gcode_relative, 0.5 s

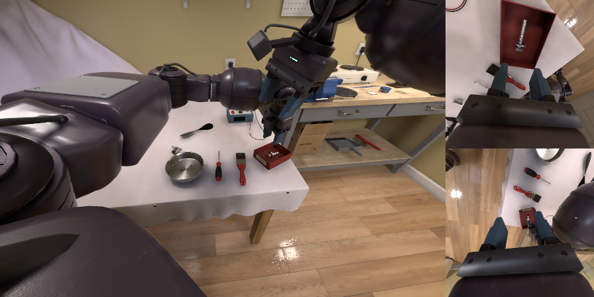R 581 153 339, -6 27 -96, 29 93 24, 52. L 764 196 125, 1 -1 -100, -34 -94 1, 42. Camera 272 53 473, 59 47 -65, 63 -78 0

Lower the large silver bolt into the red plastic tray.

T2 G91 G1 X-0.7 Y0.6 Z18.8
